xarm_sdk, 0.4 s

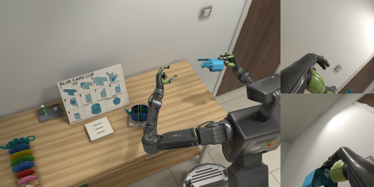R 522 -53 376, 22 96 18, 46 -26 85, 0, tips 15 41 124, 24 49 125, 7 51 125, -10 43 56, -22 42 51. L 523 267 349, 30 -93 18, -91 -34 -24, 57, tips 15 -10 124, 24 -83 125, 6 -83 125, -10 -40 67, -22 -39 60. Base. Camera -552 822 1643, 59 -20 -79, -28 -96 3
right.set_servo_cartesian([522.5, -52.6, 375.8, 78.3, -29.6, 173.1])
right.set_gripper_position(0)
right.move_thumb(14.9, 40.6, 123.8)
right.move_index(23.9, 49.3, 125.4)
right.move_middle(6.7, 51.4, 124.9)
right.move_ring(-10.1, 43.1, 55.6)
right.move_little(-22.0, 42.1, 50.7)
left.set_servo_cartesian([523.0, 266.7, 348.9, -53.3, -72.2, 162.7])
left.set_gripper_position(508)
left.move_thumb(15.3, -10.4, 124.2)
left.move_index(23.8, -83.0, 125.3)
left.move_middle(6.3, -82.6, 125.5)
left.move_ring(-10.1, -40.2, 66.5)
left.move_little(-21.6, -39.2, 60.2)
base.move(0.0, 0.0, 0.0)

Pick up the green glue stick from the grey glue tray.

right.set_servo_cartesian([546.2, -66.2, 376.2, 77.6, -49.6, 170.9])
right.move_thumb(21.7, 75.0, 104.6)
right.move_index(17.1, 28.9, 115.3)
right.move_middle(4.1, 33.6, 114.0)
right.move_ring(-10.2, 43.4, 55.5)
right.move_little(-21.6, 42.1, 50.7)
left.set_servo_cartesian([526.1, 294.9, 348.7, -53.0, -72.4, 169.7])
left.set_gripper_position(512)
left.move_thumb(15.5, -10.2, 124.2)
left.move_index(23.7, -83.1, 125.3)
left.move_middle(6.3, -82.2, 125.3)
left.move_ring(-10.2, -40.3, 65.8)
left.move_little(-21.4, -39.2, 60.3)
base.move(0.0, -0.1, 0.0)
